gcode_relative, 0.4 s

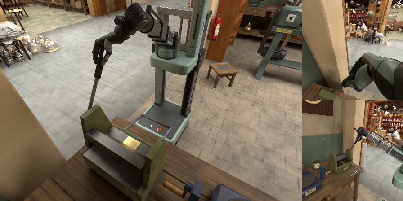R 747 40 469, 55 0 -83, 0 -100 0, 19, tips 16 30 124, 20 62 125, 4 65 125, -12 60 122. Camera 1136 544 781, -63 -41 -66, -54 84 0

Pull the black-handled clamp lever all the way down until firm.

G91 G1 X-56.5 Y0.9 Z-60.5 A0.3 B-6.5 C0.5 S1.7
